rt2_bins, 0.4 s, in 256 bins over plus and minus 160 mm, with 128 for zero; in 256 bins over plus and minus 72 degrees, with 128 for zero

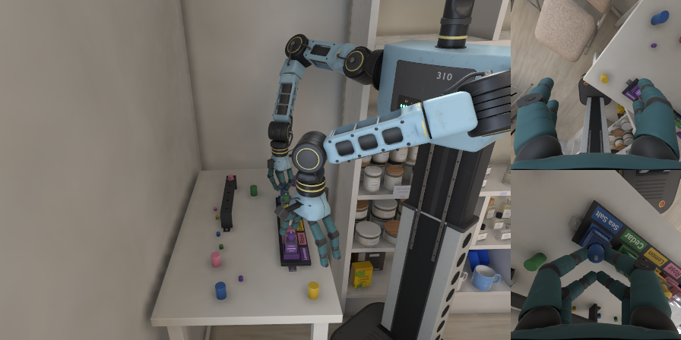R 244 -427 93, 0 1 -100, 4 100 1, 16, tips 19 -16 131, 19 17 131, -19 7 128, -19 -5 128. L 520 0 243, 0 0 -100, 0 -100 0, 112, tips 19 66 131, 19 -66 131, -19 -66 131, -19 66 131. Base. Camera 958 430 741, -51 -73 -46, -81 59 -4

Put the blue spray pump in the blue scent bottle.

0 128 127 128 128 128 122 201 128 116 131 127 147 134 128 137 131 128 118 131 128 128 128 128 128 128 0 128 128 128 128 128 128 128 128 128 128 128 128 128 128 128
